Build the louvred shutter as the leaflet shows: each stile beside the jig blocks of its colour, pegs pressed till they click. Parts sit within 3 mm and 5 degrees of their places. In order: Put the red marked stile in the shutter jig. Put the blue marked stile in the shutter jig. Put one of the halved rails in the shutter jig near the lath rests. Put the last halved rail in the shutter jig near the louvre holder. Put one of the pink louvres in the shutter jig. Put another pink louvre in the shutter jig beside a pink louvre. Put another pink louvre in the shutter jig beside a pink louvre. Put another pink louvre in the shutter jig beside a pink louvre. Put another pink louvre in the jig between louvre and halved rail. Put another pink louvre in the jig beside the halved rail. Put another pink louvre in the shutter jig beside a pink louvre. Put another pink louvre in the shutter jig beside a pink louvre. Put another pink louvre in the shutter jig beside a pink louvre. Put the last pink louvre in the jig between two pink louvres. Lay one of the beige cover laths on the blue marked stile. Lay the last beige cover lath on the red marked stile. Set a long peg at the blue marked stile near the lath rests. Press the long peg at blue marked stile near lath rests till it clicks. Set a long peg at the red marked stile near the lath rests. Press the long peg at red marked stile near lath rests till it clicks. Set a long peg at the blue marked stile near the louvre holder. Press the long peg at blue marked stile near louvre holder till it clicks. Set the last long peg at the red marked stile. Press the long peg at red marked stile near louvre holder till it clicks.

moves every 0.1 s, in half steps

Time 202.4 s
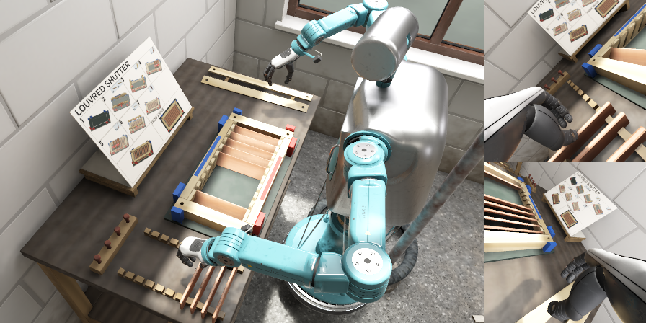C549 R550729547500600500401500486049t515514624i521579626m504579625e636676590 L483739362502600499590498457015t516468624i521438625m505438625e570676329

L497502483
hold
L500500500500500500500
hold
hold
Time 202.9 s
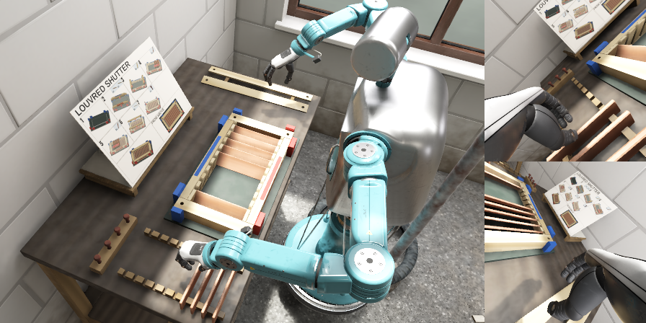C549 R550729547500600500401500486049t515514624i521579626m504579625e636676590 L483740360500600500593500462015t516468624i521438625m505438625e571676329

L499512502
L497526501
L498536499
L500540500t500498500i500502500m500503500
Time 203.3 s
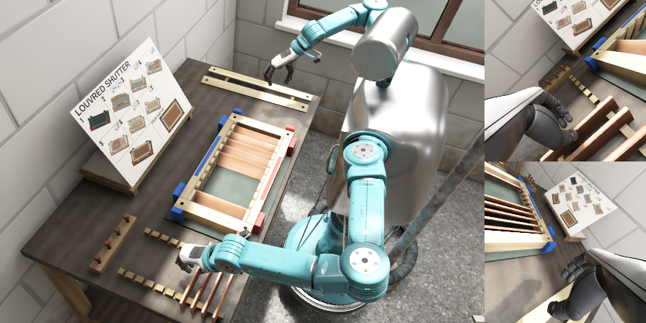C549 R550729547500600500401500486049t515514624i521579626m504579625e636676590 L482745360500600500593500462014t516468624i521438625m505438625e570676329

L502532501t500496500i500504500m500505500
L500524500
L500512500t499496500i500504500m500505500
Lt499496500i500504500m500505500
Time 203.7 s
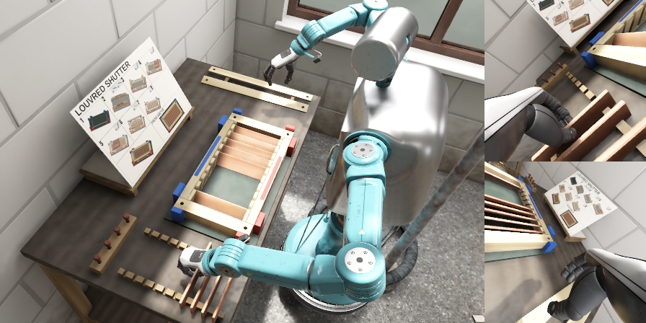C549 R550729547500600500401500486049t515514624i521579626m504579625e636676590 L482749361500600500592500462006t516464624i521442625m505443625e569677329

Li500504500m500505500
Lt500501500i500505500m500500499
hold
L500494500t501492498i499503499m500503499
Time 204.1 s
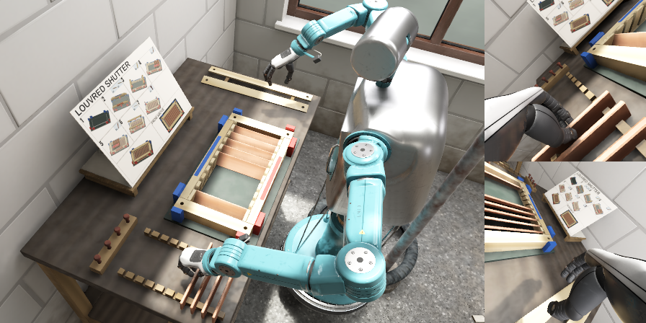C549 R550729547500600500401500486049t515514624i521579626m504579625e636676590 L483749361500600500592500462005t515466625i521446626m505445625e569676329

L500478500t501485495i499505497m500506498
L502456510501506498500t502481494i499508496m500507498
L507436528499514493500m500507497
L515434553493530486500
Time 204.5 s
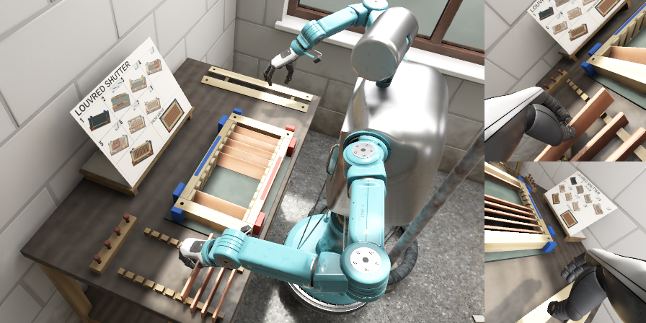C549 R550729547500600500401500486049t515514624i521579626m504579625e636676590 L484739364503600499590497456002t515462624i521445625m504446626e570676329

L521448583487546481500t501485494i499509496
L526462605484556477500
L529466611480558477500
L531470612479558479500
